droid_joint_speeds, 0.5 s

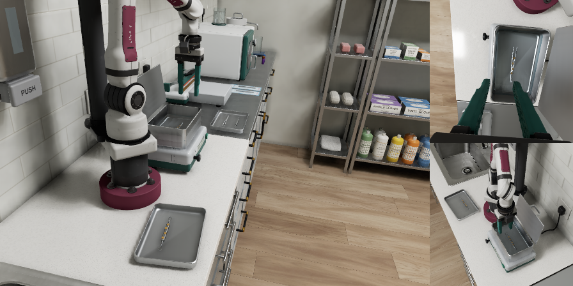R joints -26 -3 122 -20 72 -39, 247 118 237, 0 0 -100, -70 71 0, 40. Camera -272 -819 587, 50 74 -44, 84 -54 5

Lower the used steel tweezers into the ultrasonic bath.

done
